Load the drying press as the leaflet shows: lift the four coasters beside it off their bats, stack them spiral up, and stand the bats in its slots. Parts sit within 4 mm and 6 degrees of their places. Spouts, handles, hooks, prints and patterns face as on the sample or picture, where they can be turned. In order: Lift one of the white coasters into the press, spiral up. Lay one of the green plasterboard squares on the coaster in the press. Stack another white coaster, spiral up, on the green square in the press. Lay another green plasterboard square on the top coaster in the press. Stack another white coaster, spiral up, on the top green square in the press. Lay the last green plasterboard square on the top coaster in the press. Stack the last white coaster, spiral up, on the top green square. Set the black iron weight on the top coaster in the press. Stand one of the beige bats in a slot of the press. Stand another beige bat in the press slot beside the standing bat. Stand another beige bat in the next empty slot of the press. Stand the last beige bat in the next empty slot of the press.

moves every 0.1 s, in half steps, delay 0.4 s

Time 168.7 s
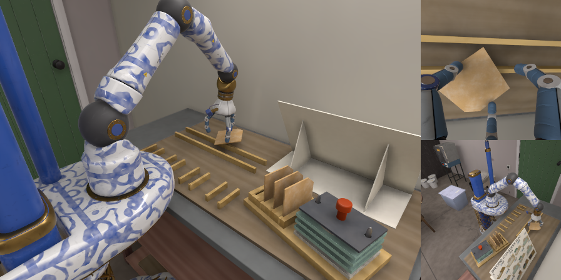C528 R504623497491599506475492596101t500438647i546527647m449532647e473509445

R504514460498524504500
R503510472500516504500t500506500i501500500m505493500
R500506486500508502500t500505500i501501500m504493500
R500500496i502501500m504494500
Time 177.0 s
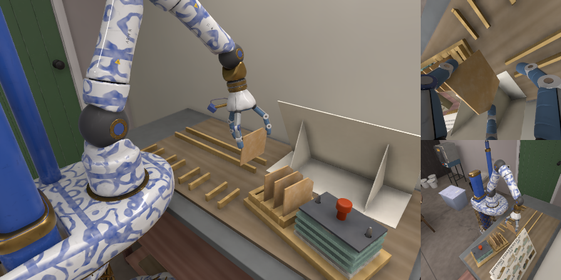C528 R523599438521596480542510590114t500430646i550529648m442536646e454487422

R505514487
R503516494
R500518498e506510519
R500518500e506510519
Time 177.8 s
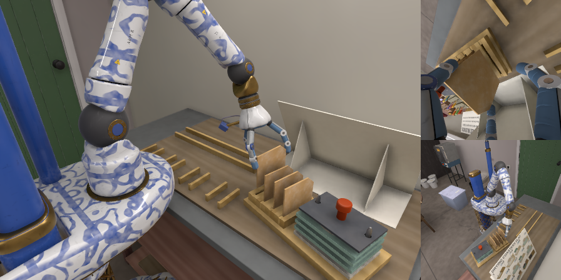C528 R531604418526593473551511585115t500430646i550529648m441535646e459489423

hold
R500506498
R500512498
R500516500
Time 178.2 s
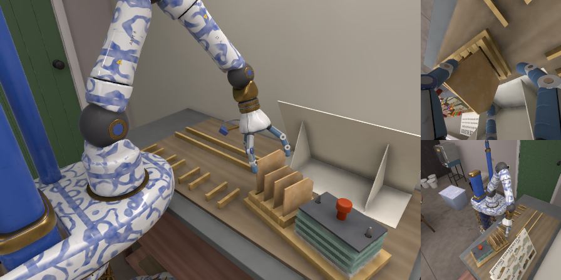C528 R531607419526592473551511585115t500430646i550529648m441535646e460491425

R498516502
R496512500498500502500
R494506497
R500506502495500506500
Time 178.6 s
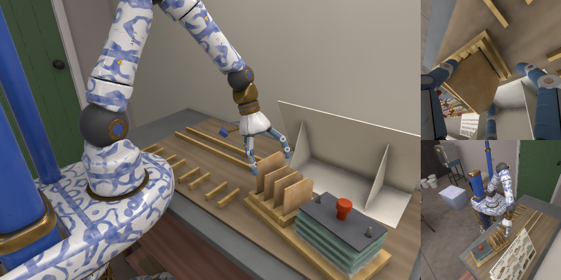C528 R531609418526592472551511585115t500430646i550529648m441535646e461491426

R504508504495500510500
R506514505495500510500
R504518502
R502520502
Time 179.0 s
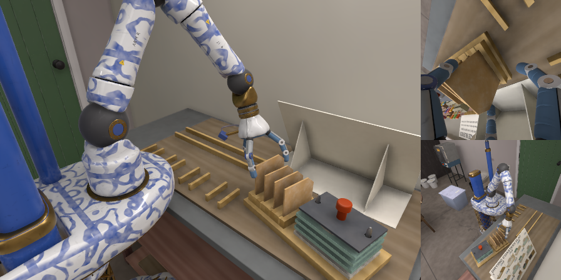C528 R531611418525592471551512585115t500430646i550529648m441535646e462492427

R502520502t500506501m507492501
R502512504500500500500t500502500m502497500
R500504504t500499500i501500500m499500500
R498500504t500499500i501501500m499501500
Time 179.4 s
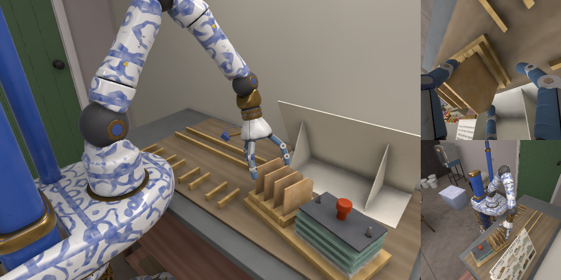C528 R532614419521593469550518585115t500430646i550529648m441535646e466495430

R498500504t500498500i502501500m498501500
Rt500498500i503502500m498501500
Rt500496500i507504500m496502500
Rt500495500i513507499m494502500
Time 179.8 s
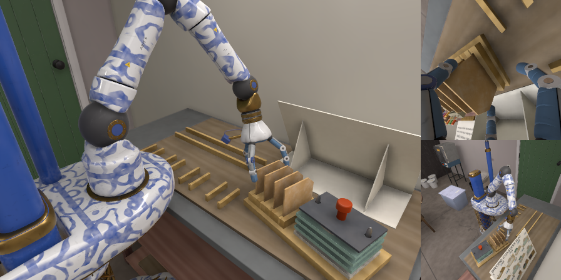C528 R532617420521593468550518585117t500429646i550529648m439536646e467497431

Rt500498501i512507499m497501501
Rm500499501
hold
Rt500501500
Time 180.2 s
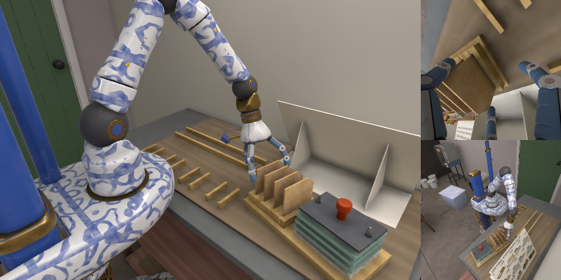C528 R531617420521593468550518585126t500425646i555532648m436538646e467497432

hold
R500494500t500498500i502501500m498501500
R500484500t500498500
R500468500
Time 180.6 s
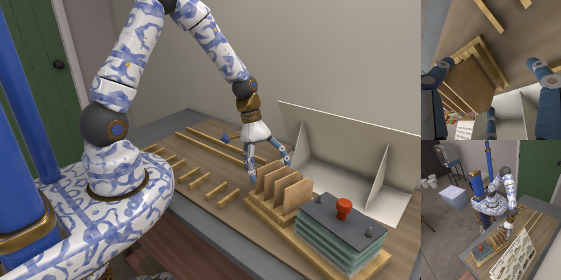C528 R531617420521593468550518585135t500424647i565538647m434538647e467497432

R498450500
R496446498
R494454497
R490458497t500496500i504502500m497502500
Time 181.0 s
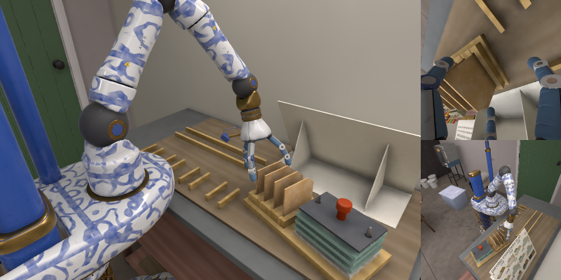C528 R531615420521593468550518585139t500422647i567539647m433539647e466496431

R480450496
R471440493
R465434490
R467444490
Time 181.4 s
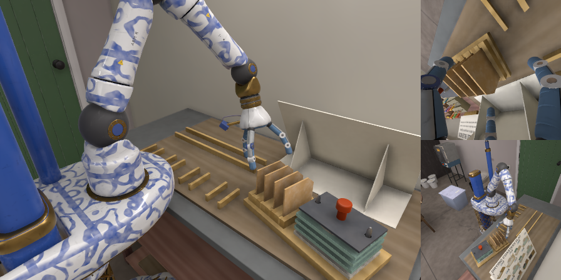C528 R530604420521593469550517585140t500422647i567539647m432539647e461491426

R477462493
R486482497
R494494497
hold
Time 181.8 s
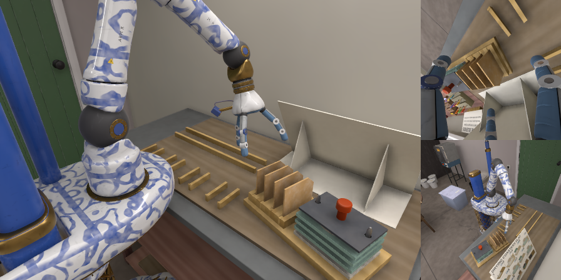C528 R524592418521593469550517585142t500418647i571541647m429541646e452485417

hold
hold
hold
hold
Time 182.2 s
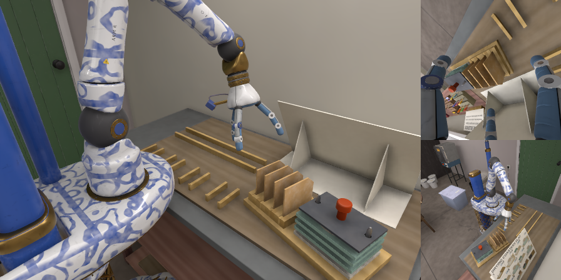C528 R521588418520593469550517585142t500418647i571541647m429541646e448483412

hold
hold
hold
hold
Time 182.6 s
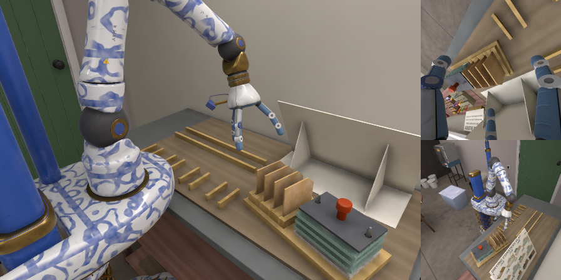C528 R522588418520593469550518585142t500418647i571541647m429541646e448483412

hold
hold
hold
hold
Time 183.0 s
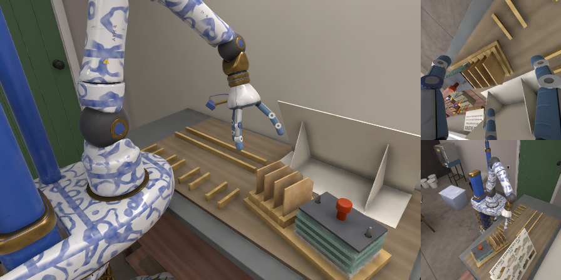C528 R522588418520593469550518585142t500418647i571541647m429541646e448483412

hold
hold
hold
hold
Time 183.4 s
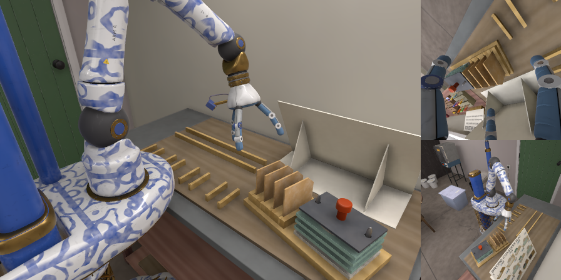C528 R522588418520593469550518585142t500418647i571541647m429541646e448483412

hold
hold
hold
hold
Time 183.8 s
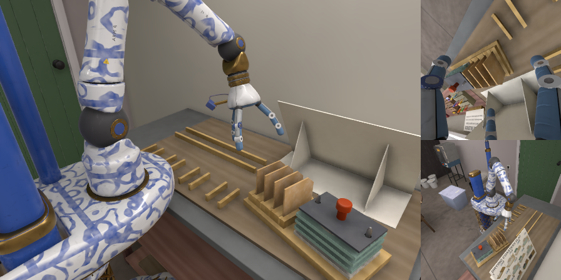C528 R522588418520593469550518585142t500418647i571541647m429541646e448483412

done
